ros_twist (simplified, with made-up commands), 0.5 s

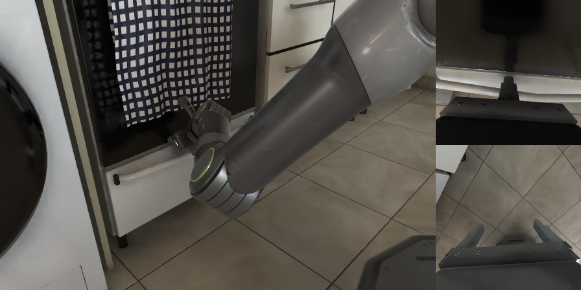R 598 35 464, 0 0 -100, 0 -100 0, 110. L 523 597 304, 52 51 -68, 71 -71 1, 0. Camera -303 452 768, 88 4 -48, 3 -100 -2

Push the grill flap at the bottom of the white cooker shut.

right_twist: {linear: {x: 0.001, y: 0.003, z: 0.000}, angular: {x: 0.00, y: 0.00, z: 0.00}}
right_gripper: {position: 0.110}
left_twist: {linear: {x: -0.093, y: -0.093, z: 0.084}, angular: {x: 0.01, y: -0.01, z: 0.00}}
left_gripper: {position: 0.054}
